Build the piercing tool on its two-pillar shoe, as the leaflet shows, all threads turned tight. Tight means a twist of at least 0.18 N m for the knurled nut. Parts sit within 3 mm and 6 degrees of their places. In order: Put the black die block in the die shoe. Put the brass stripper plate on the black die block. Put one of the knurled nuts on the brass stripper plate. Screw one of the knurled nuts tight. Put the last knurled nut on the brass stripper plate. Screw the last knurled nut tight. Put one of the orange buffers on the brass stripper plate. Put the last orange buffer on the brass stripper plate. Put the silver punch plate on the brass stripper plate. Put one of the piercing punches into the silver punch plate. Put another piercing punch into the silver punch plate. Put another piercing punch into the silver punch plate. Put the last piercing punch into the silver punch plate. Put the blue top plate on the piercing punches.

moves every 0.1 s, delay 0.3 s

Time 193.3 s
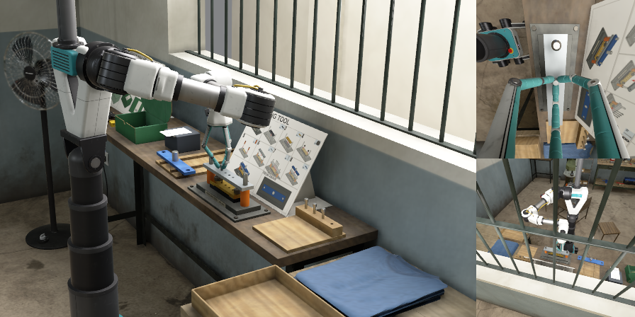C520 R486696789504600498600496501008t500490699i508506699m490506699e509621704

R499499500t500509497i486492494m516492494
hold
R499499500
hold
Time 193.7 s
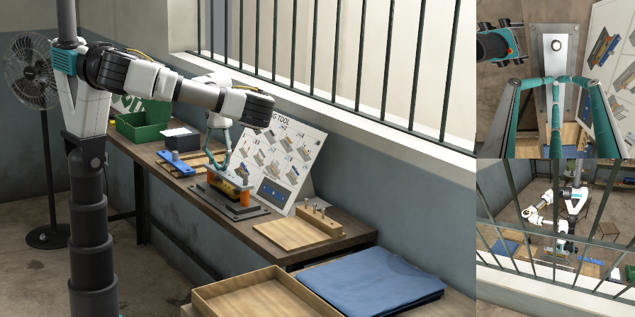C520 R486697789505600498600495501008t500491698i508506699m490506699e508621704

R498499500
hold
Rt500508497i487493494m515492494
Rt500503499i494497498m507496498
Rt500499500i501500500m499500500
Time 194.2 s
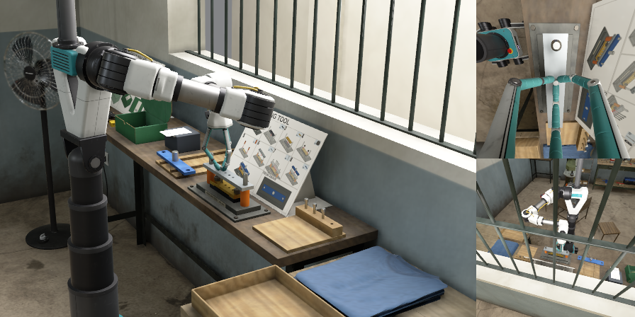C520 R486697789504600498600496501008t500491699i508505699m490506699e508621703

Rt500499500i501501500m499501500
Rt500498500i501501500m499501500
Rt500498500i502501500m499501500
Rt500496500i503502500m497502500
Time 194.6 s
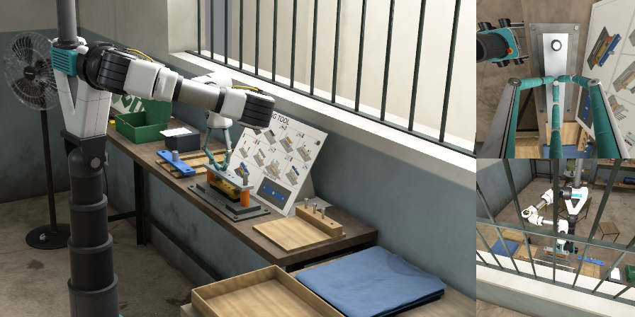C520 R486697789505600498600496501011t500489699i510506699m488507699e508621703

Rt500488500i509505500m492504500
Rt500483501i511506501m490505500
Rt500483501
Rt500488501
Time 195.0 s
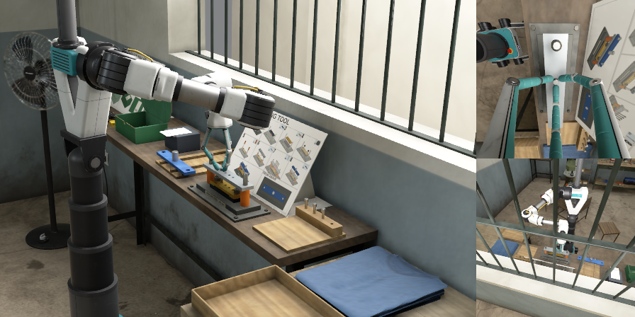C520 R486697789505600498600496501021t500484698i514509699m485510699e508621703

hold
Rt500503500i502500500
Rt500507500
hold
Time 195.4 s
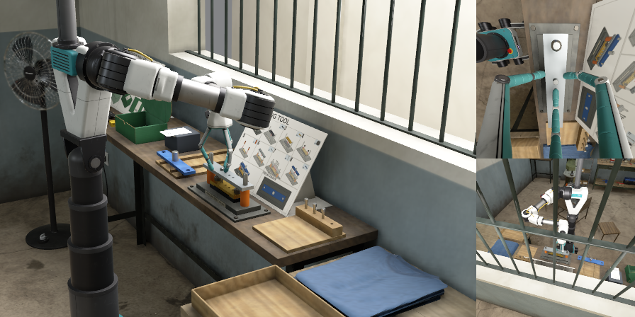C520 R486697789505600498600496501044t500466699i521513700m477513699e508621703

Rt500501500i502500500
Rt500504499i496497499m506496499
Rt500508498i490494497m511493497
Ri488493497m511493497
R499491501t500500501i505503501m494503501
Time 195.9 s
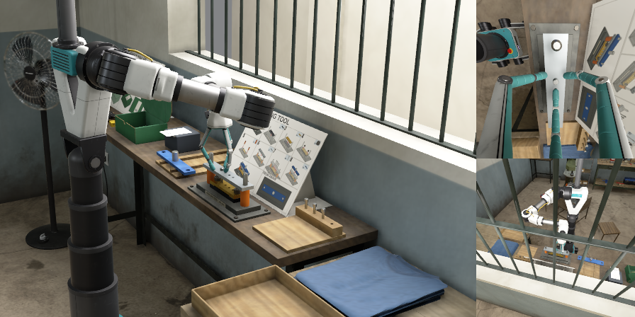C520 R486697789505600498600496501040t500473699i522513699m477513699e508621703

R500481501t500498501
R505469496501500499500t500497501
R512462489t500499500i503502501m497502501
R523461479503500498500
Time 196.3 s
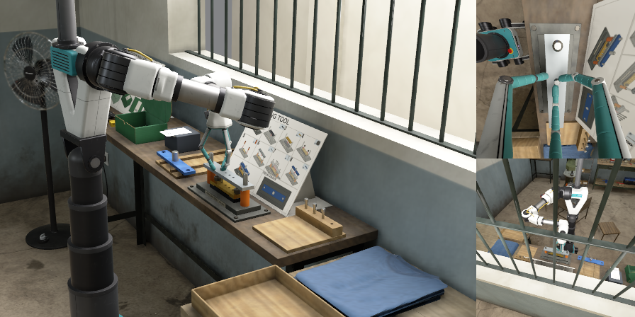C520 R486696789504600498600496501030t500475699i517510698m483510698e509620704

R533464470505500496500
R541472463506500494500
R545478459507500493500
R546484458507500491500e486483434
